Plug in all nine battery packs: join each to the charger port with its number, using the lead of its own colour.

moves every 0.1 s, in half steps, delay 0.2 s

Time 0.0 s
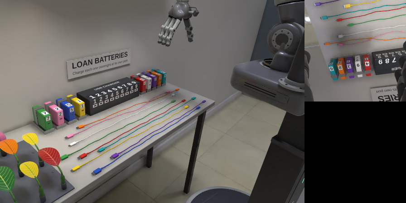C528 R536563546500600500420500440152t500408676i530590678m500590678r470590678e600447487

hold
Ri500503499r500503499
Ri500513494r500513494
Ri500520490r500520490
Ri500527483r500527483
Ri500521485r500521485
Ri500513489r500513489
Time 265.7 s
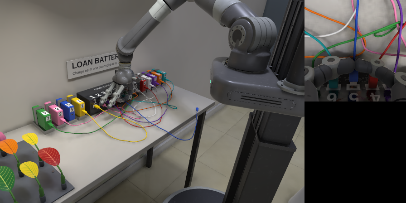C528 R473642519500600491437493423000t500487658i530627655m500507660r470624657e542503528

R488498508500494502500
R484498509500492502500e504514508
R484498509e504514508
R488498508500496502500e500510504
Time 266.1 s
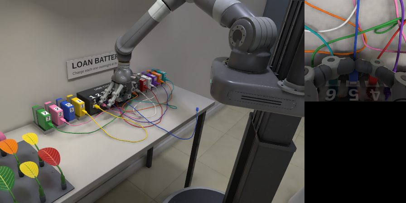C528 R471641520501600491439493421000t500487658i530627655m500507660r470624657e542504528

Re498504500
R490500506
hold
hold
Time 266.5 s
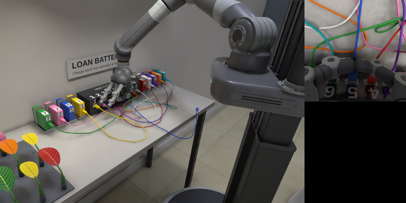C528 R471641520501600491441493420000t500487658i530627655m500507660r470624657e542505529

R486500509498496500500
R482500511498492500500
R482500511
R482502511
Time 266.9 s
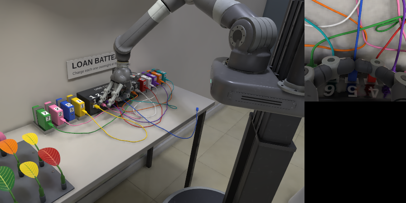C528 R470641520502600490443493418000t500487658i530627655m500507660r470624657e541506529

hold
hold
R490502506500500502500
R496502502500502502500
R500502500498504502500
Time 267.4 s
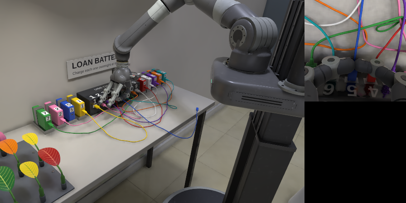C528 R470641520502600491443493418000t500487658i530627655m500507660r470624657e541505528

R502502498498504502500
R502502498
hold
hold
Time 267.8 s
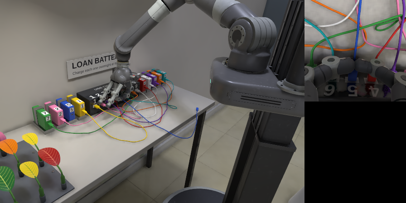C528 R470641520500600491440493420000t500487658i530627655m500507660r470624657e542504528

R500502498t500493500i500498502m500511500r500501499
R498502500t500491500m500513500
Rt500490500m500515500
R500498502t500492500m500505500
R506482498t500494501m500499500
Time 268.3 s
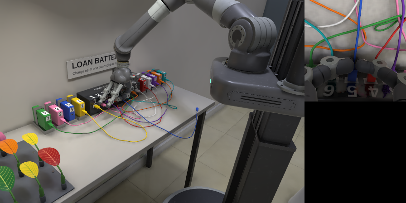C528 R470641520501600491440493420010t500483657i530625656m500516660r470624658e542505528

R516464493500502500500
R536448489500506500500t500501501
R557446486500510500500t500503500e550438494
R582466497500520500500t500504500e560442496
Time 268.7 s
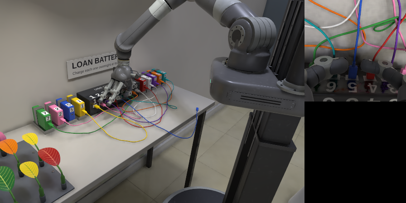C528 R473636519500600491439493421018t500476658i530625657m500518660r470624658e546497527

R598488506500528500500e562448496
R604498510500530500500e562452494
R606500510500530500500e560456492
R606500510500530500500
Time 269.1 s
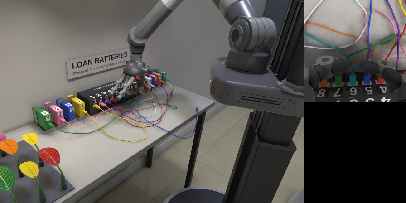C528 R491630519498600492427493432014t500480658i530625657m500518660r470624658e559484526

R607500512500530500500
R607502512502530500500
R606502510502530500500e531458473
R606500510500530500500e527462471
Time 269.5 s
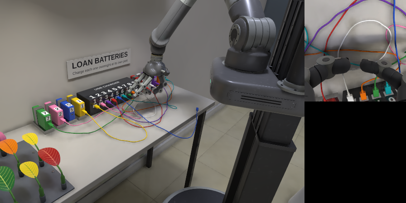C528 R515630522495600493413492451014t500480658i530625657m500518660r470623658e570475522

R607500512500530500500e523466473
R607500512502532498500e527472479
R607500512502530498500e537480485
R607500512502530500500e544484486
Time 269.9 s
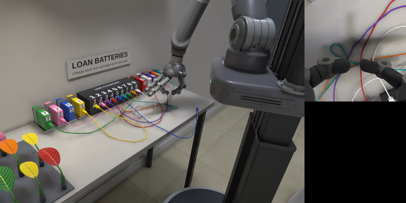C528 R538630524493600495404492472014t500480658i530625657m500518660r470623658e577467516

R607502512502530500500e548488488
R600508510502528498500e542496496
R588514509502526498500e528504505
R558526506500518498500e497514516
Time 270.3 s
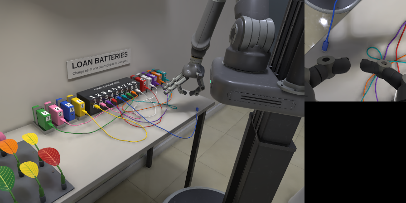C528 R559630527492600498401492493014t500480658i530625657m500518660r470623658e585465514

R528532503500508498500
R508522502
hold
R502500500
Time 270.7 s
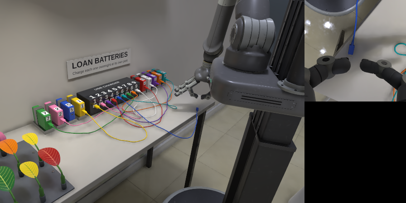C528 R573636528493600500400493506014t500480658i530625657m500518660r470623658e586469518

hold
R496502500t500496500m500504500
R490510492500502500500
R485524485
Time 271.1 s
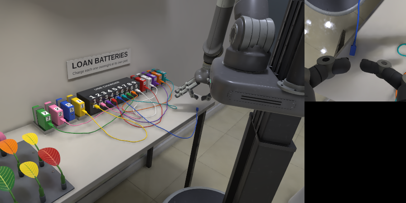C528 R573636528493600500400493506014t500480658i530625657m500518660r470623658e585469518

R487540486
R492550492
R498550496e437552530
R500544498e447548524
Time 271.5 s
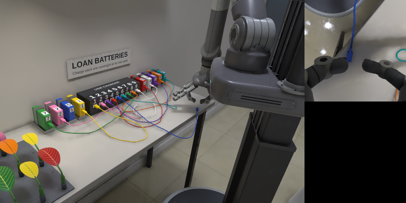C528 R570643526493600500401493507022t500477658i530625657m500521660r470623658e574476524

R500534498e467538517
R500526500502502500500e478528513
R500514502e488516506
R500504500
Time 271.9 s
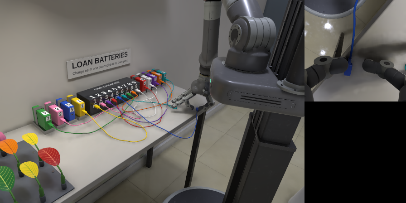C528 R570652525493600500401493507021t500477657i530625657m500522660r470623658e566485528

hold
hold
Rt500505500m500496500r500501499
Rt500506500m500495500
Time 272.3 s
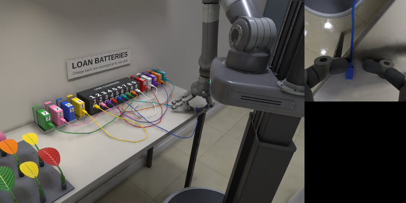C528 R570653525493600501401493508021t500477657i530625657m500522660r470623658e565485528

hold
Rm500495500r500502498
Rt500503500m500495500
Rm500495500
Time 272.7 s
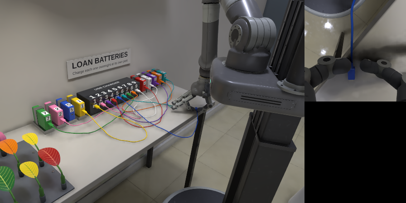C528 R570653525493600500401493508011t500482657i530625657m500516660r470623659e565485528

Rt500503500m500495500
Rt500503500m500495500
Rt500504500m500495500
Rt500504500
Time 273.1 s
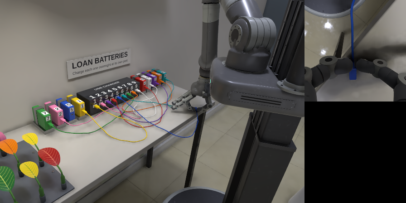C528 R570653525493600500401493508002t500485657i530625657m500510660r470622659e565485528

R500498500t500504500
R500488500t500501499i500499501m500495497r500502498
R500474500t500501498i500498502r500500499
R500458500t500503498i500497503m500492496r500499500
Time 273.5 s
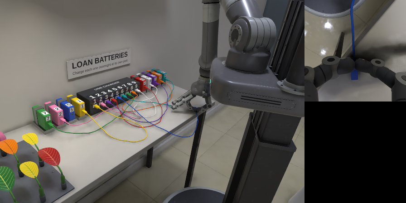C528 R570652525493600500401493508000t500487658i530625657m500508661r470622660e566484528

R500446500t500504498i500497503
R500438500t500505498i500497503m500492496r500502498
R502438500t500505497m500491495r500503497
R502448500
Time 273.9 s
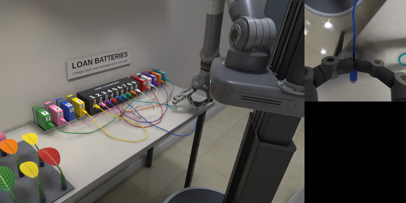C528 R570640525493600501401493508000t500487658i530621660m500507660r470616664e574473520

R500464500t500506496i500499501m500490494r500503497
R500482500
Rt500507496i500498501m500488493r500504497
hold
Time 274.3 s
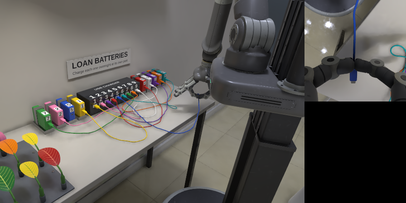C528 R570632525493600501401493508000t500487658i530620662m500507660r470613666e583465514

Rt500508495i500499501m500487492
Ri500508493r500508493
Ri500508493r500509492
hold
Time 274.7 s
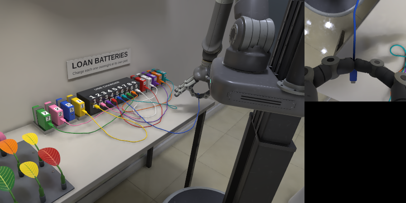C528 R570632525493600500401493508000t500487658i530621661m500507660r470618663e584465514

Rr500506494
hold
hold
Rr500505495
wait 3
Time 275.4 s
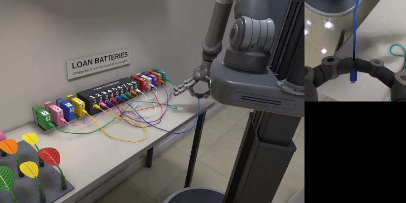C528 R570632525493600500401493508000t500487658i530623659m500507660r470622659e584465514

R480500491500496500500
R459500480500492500500
R437500470498486500500
R418500461498482500500
R410500455498482500500
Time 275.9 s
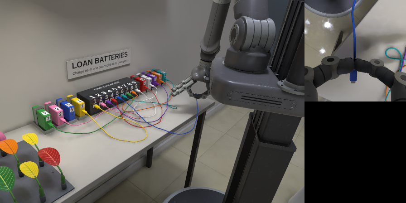C528 R566632523493600500400493505000t500487658i530623659m500507660r470622659e578465514

R406500454500482500500
R404498454500480500500
R404498454498480500500
R404500454498480500500
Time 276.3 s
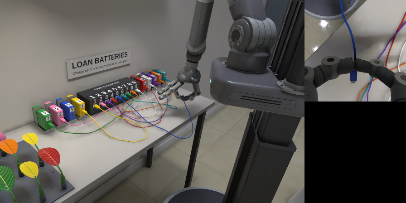C528 R544632513493600498401493489000t500487658i530623659m500507660r470622659e555465507

R406500454498480500500
R404500454498480502500
R404500452498480502500
R406500454498480500500
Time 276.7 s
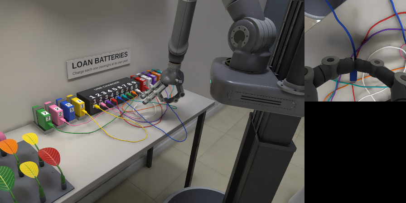C528 R523632502494600496404493474000t500487658i530623658m500507660r470622659e543466501

R404500454498480500500
R404498454498480502500
R406498454498480502500
R406500454498480500500
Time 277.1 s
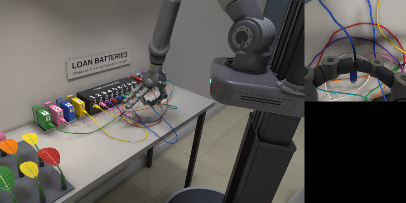C528 R502632492495600494409493460000t500487658i530623658m500507660r470622659e534469497

R404500454500480500500
R404500456500480500500
R404500454498480500500
R406500454498482502500
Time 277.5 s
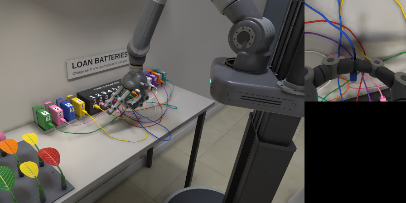C528 R481632481496600493416493446000t500487658i530623658m500507660r470622659e525475494

R406498456498482502500
R404498454500480500500
R404500454500480500500
R404504456498480500500
